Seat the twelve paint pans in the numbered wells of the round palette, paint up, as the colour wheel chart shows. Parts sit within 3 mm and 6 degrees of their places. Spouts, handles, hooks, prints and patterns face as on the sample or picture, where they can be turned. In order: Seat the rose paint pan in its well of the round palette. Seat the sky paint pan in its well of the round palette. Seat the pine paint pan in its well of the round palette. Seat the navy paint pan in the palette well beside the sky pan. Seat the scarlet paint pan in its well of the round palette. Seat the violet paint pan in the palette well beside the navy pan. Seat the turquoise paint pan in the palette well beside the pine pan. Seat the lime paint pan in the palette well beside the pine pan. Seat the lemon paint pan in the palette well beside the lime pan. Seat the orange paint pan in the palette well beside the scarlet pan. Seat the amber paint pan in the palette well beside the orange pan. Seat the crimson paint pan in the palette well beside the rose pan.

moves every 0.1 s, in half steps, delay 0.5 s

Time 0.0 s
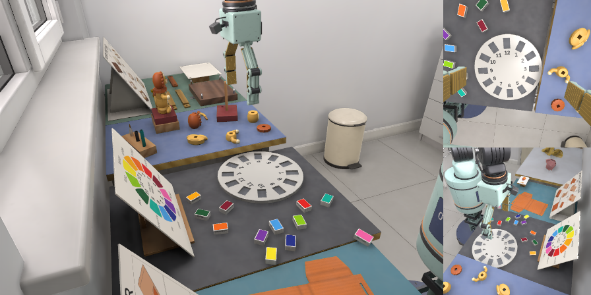C531 R508592486500600500470500595176e590431446

hold
B500503500
B500511500
B500522500
B500533501
B500543501
B499551501
B499557501
B500561501
B500562501
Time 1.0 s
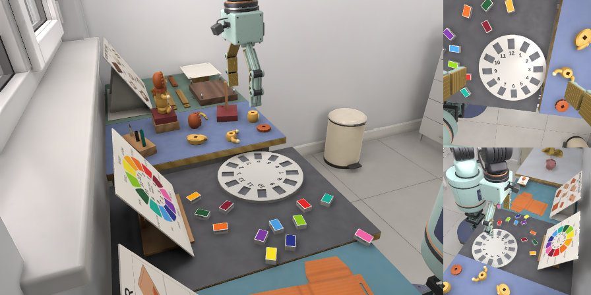C531 R510592480500600500470500595176e591431442

B500562501
B500560501
B500558501
B500552501
B500543501
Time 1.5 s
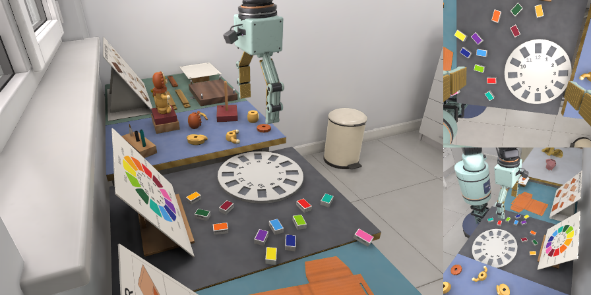C531 R519592451500600500470500595176e600431416

B500534500
B500524500
B500514500
hold
hold
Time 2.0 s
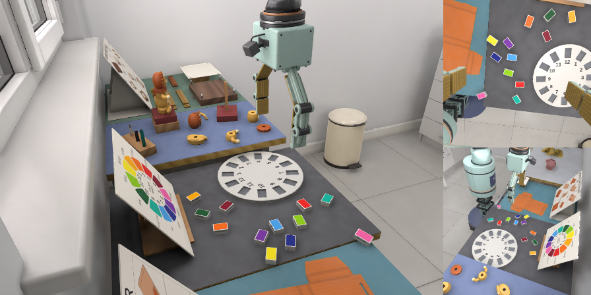C531 R528591421500600501469499595176e609431385

hold
hold
hold
hold
R514492513499502502500
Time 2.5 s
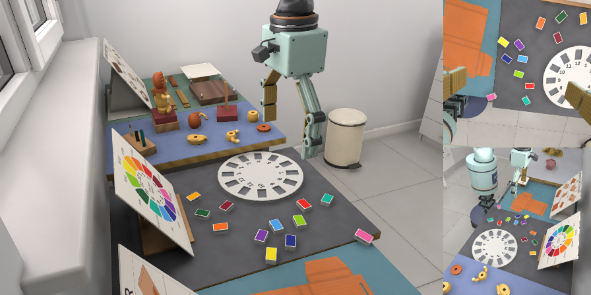C531 R531592413500600501469499595176e613431374

R529480529497502505500
R549468546498504507500
R561462557498506509500
R566458562497506509500
R569456563497506509500
R566458562498506509500
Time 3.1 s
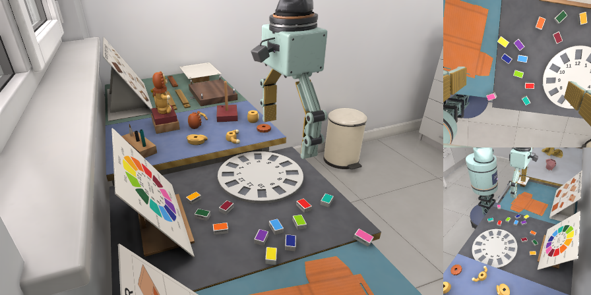C531 R531591414499600500470500595176e614431375

R568458561500506506500
R566458562500504506500
R564458562498504507500
R567458564498506507500
R567458564500506508500
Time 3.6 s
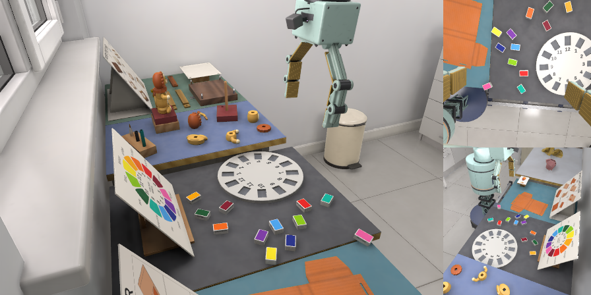C531 R547581429490599497474500597176e631424378

R566458562500506508500
R566458560500506506500
R556466554501506504500
R544472543501504502500
R532480530501502502500
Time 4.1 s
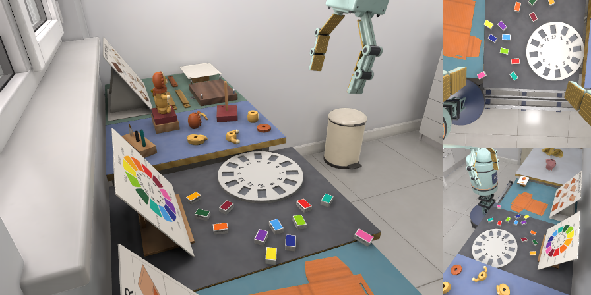C531 R567568447480598495479501598176e651418380

R518490520
R509496508
hold
R500500500
hold
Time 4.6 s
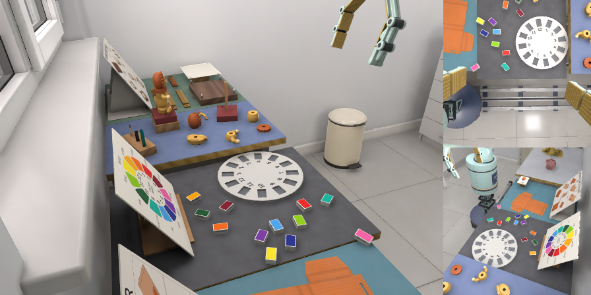C531 R581559461473596495483500599176e659417381

hold
hold
R499516484501496498460
R498532465501490496460
R498552444500484494460
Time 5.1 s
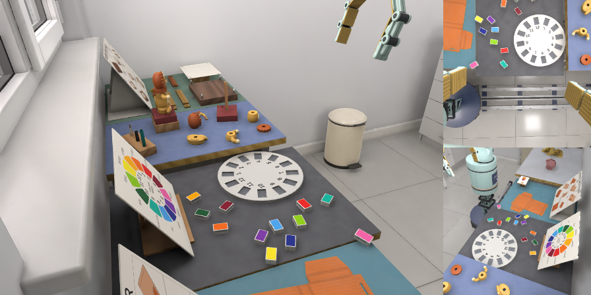C531 R583558463473596495484500599176e660417381

R501566431502482493460
R499574425502480493460
R499574425502480491460
R501576431502480491460
R498578430502478493460
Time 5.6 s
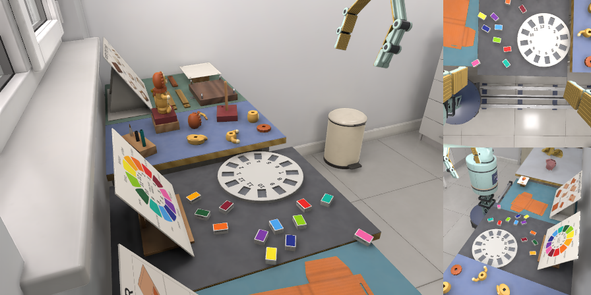C531 R583564456476597494477500597160e659417380

R499580434502480493460
R500582435502480493467
R498584438502480493500
R500584442502480493500
R500586444502480493500
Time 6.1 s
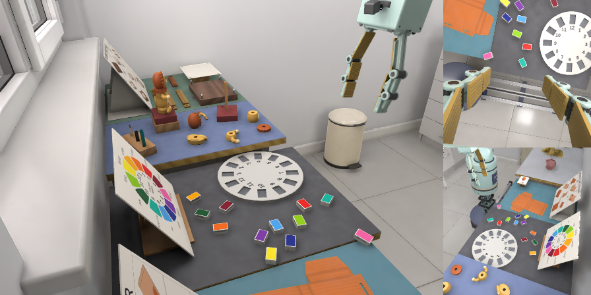C531 R583585437484598494459499591088e651418380

R499588446502480493500
R500590450503480495500
R499592454505480494500
R502592456505480494500
R498592459505480496500
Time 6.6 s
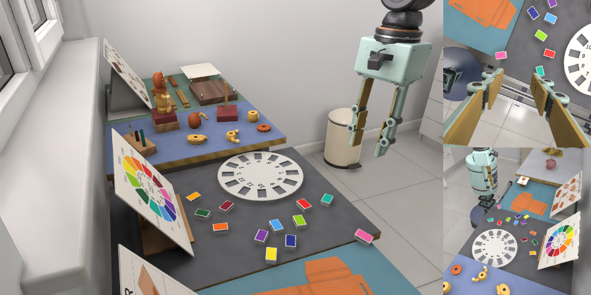C531 R583606422491599495444500583055e640422383

R499582467503482497500
R501566475501486498500
R499544484502492499500
R499528490
R500512494
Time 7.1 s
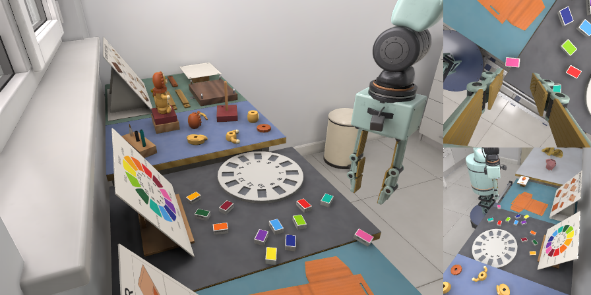C531 R583633408498600499428500569055e612436390

R502504499500500500500
hold
hold
R501520502500502500500
R501540504500504500500
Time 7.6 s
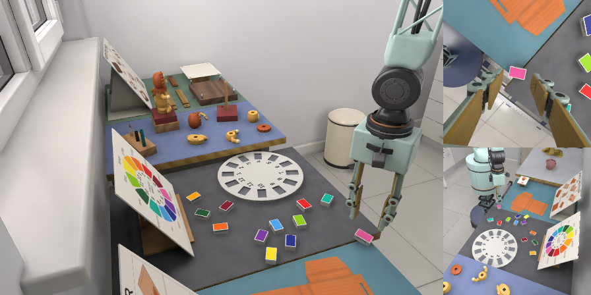C531 R583645404500600500423500564055e600444393

R499558504
R501558502500502500500
R501546502
R501526502
R500510500
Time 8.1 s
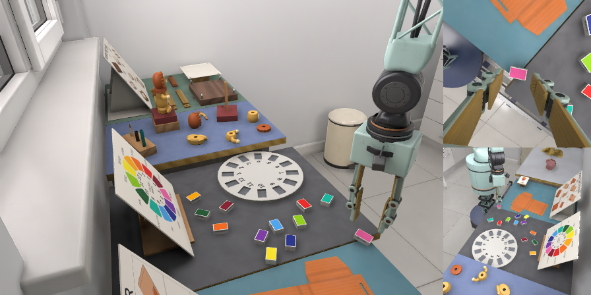C531 R583649404500600500424500565055e597448395

hold
hold
R502498499
hold
hold
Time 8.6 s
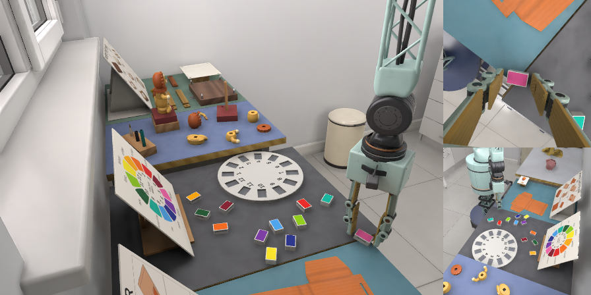C531 R583659405500600500425500566055e589457401

R500500500500500500476
hold
hold
hold
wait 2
R499486502500502500500
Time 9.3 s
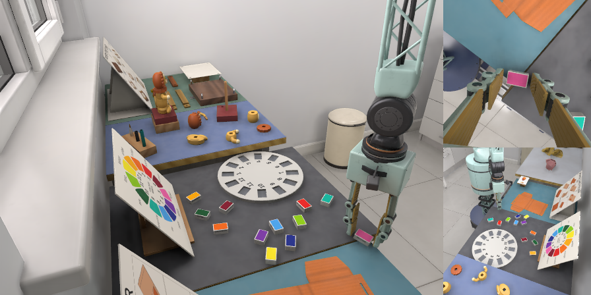C531 R583659405500600500425500566055e589457401

R495462506500506500500
R490448522500516500500
R480452545500526500500
R470466569500532500500
R461480587500534500500
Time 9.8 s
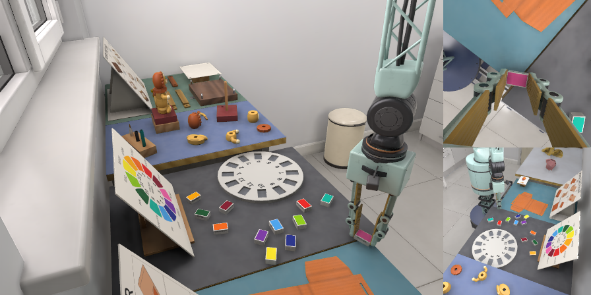C531 R583659405500600500425500566040e589457401

R457492596502536499500
R458500598502536499500
R458500598504534501500
R458500598505534503500
R457500596505534503500
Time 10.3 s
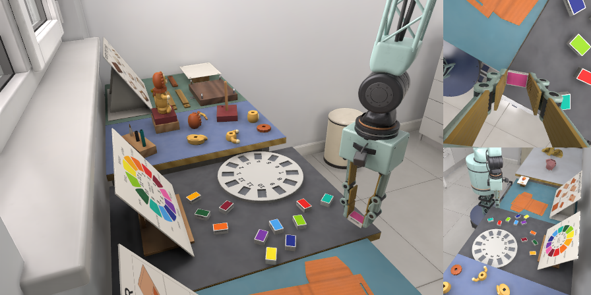C531 R579648413500600500437500578040e599448400

R457502596504534501500
R458502598504534501500
R458502598504534501500
R457500596505534503500
R457502596505534503500
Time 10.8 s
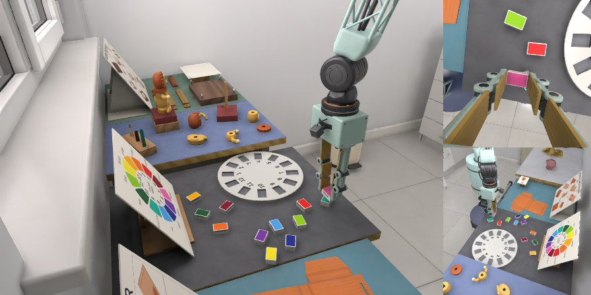C531 R567647439501600498466502594040e601454412

R457502596504534501500
R457502596504534501500
R457502594505534503500
R455500597505534503500
R460504589505534503500
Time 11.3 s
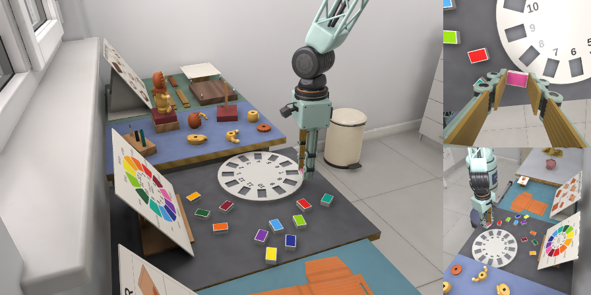C531 R555647465501600498498502600040e599462423

R464510577503534503500
R473516558505530503500
R482520539505524503500
R490518522504516501500
R495516510
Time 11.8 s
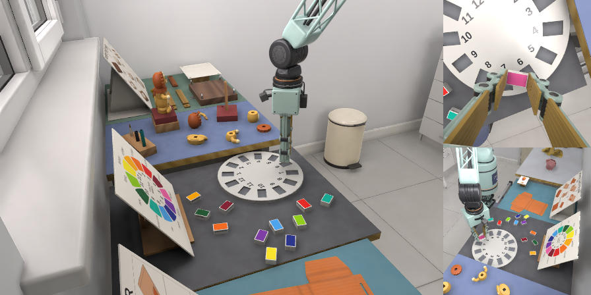C531 R544647491501600499530501595040e597475435

R499512502502502501500
hold
hold
hold
hold
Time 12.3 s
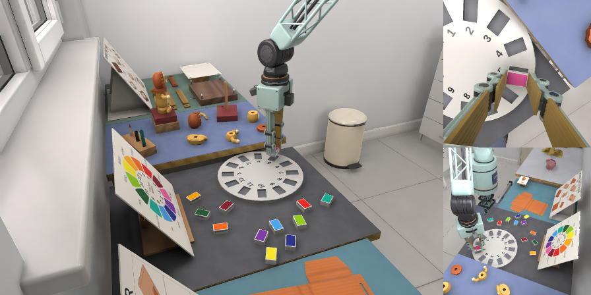C531 R537651505501600499553500585040e594485442

hold
R500508500500502500500
R500518500
R500522500500502500500
R500516500
R500514500
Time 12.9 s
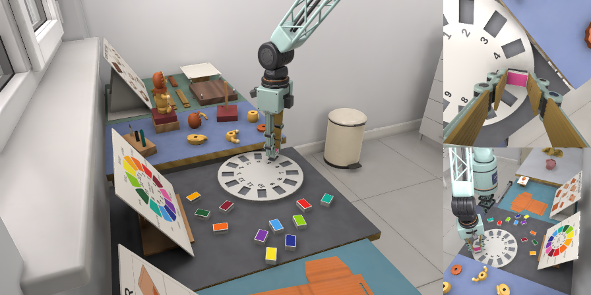C531 R537652505500600500553500585040e594486442

R501514498
hold
hold
R500514500
hold
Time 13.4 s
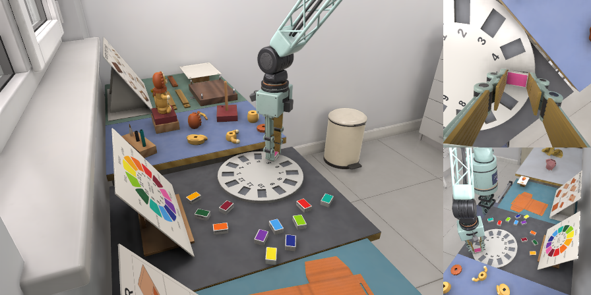C531 R537656505500600500555500584040e593488443

R502510499
R502492499
R499472496
R487456479
R473460458
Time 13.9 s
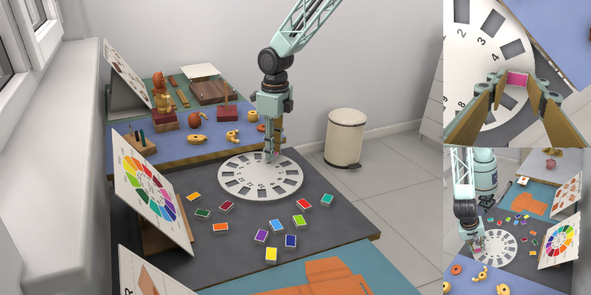C531 R537656505500600501555499584040e592488443

R459474437
R450490423
R451502425
R460512437
R472522456
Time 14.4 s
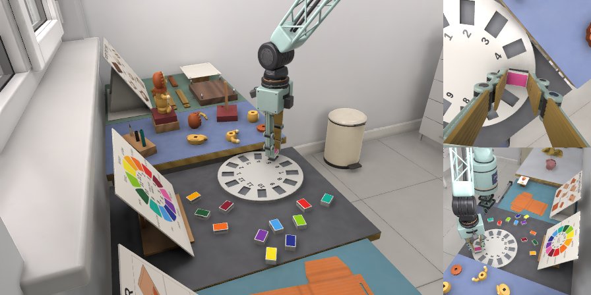C531 R536651504499600500555500584040e594484441

R482524474
R492524488
R499518496
R500516500
R500514500
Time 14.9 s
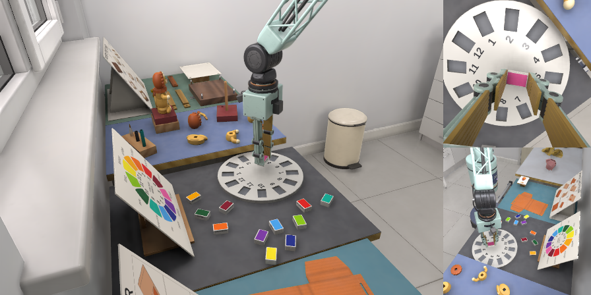C531 R524650484501600501555498584040e585481428

hold
hold
R500506500500500500514
hold
hold
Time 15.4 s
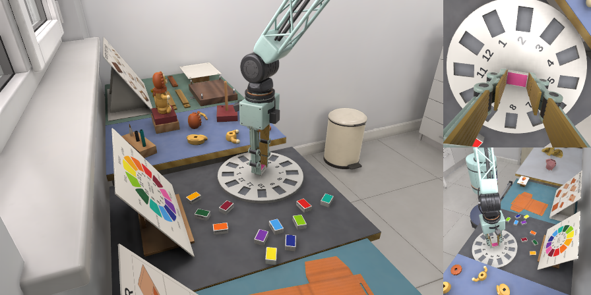C531 R522654482500600500554500584040e583483429

hold
R500496500
R500490500
R500482500
R500478500
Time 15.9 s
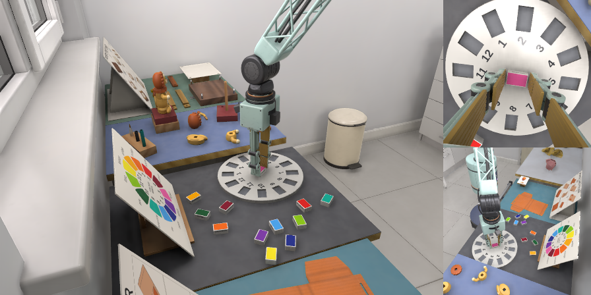C531 R522656482500600500554500584053e583484429

R500482500
R502488499
R500496500
hold
hold
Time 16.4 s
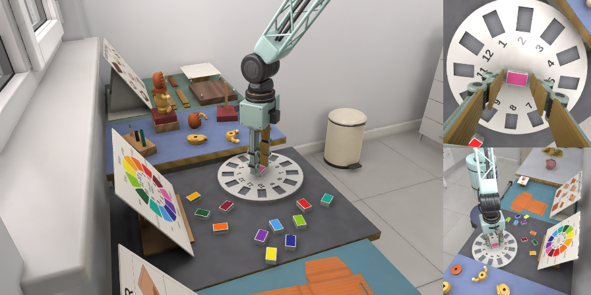C531 R522654482500600500554500584055e583483429

hold
R500494500
R500488500500502500500
R500486500
R500492500500502500500
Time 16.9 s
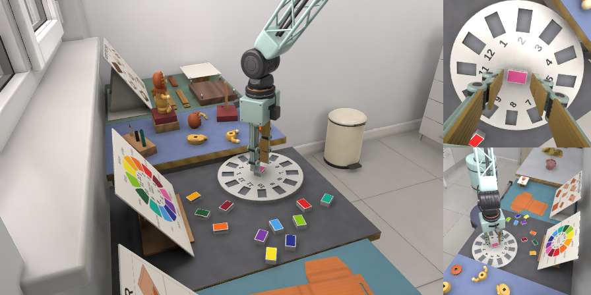C531 R522651482500600500554500584054e584481428

R502500499499502498500
R502506499499502498500
R500508500
R500506500
hold
